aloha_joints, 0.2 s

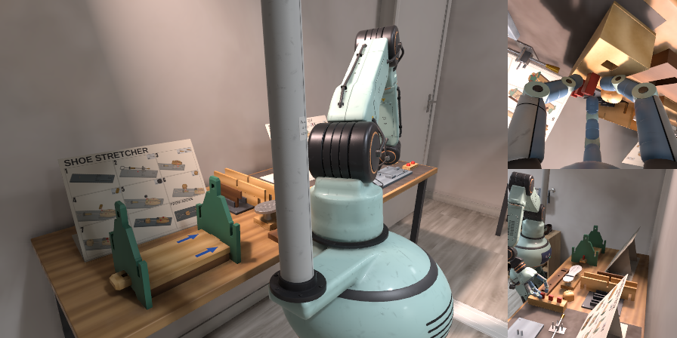R joints 73 49 108 85 47 122, 283 -451 63, 69 2 -73, -1 100 2, 27, tips 0 -22 147, 16 11 146, -19 11 147. Torso joints 299. Base. Camera -367 546 510, 72 -63 -30, -66 -75 -1
[1.276, 0.855, 1.885, 1.475, 0.828, 2.129, 0.19, 0.000, -0.022, 0.147, 0.016, 0.011, 0.146, -0.019, 0.011, 0.147, 0.299, 0.000, 0.000, 0.000]

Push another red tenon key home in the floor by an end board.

[1.275, 0.856, 1.886, 1.479, 0.826, 2.127, 0.16, 0.000, -0.016, 0.147, 0.015, 0.009, 0.147, -0.014, 0.008, 0.147, 0.299, 0.000, 0.000, 0.000]
